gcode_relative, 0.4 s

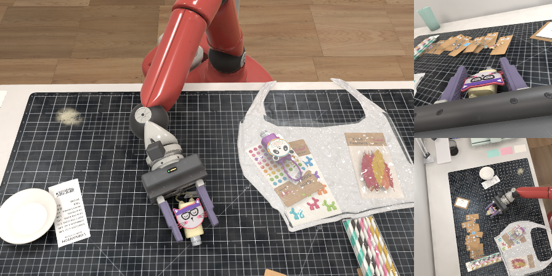R 454 -535 35, 91 -34 -23, -36 -93 -3, 57. Camera 649 -718 684, -39 42 -82, 72 69 1

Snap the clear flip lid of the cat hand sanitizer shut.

G91 G1 X-13.6 Y5.6 Z-17.4 A2.7 B10.7 C1.3 S51.7
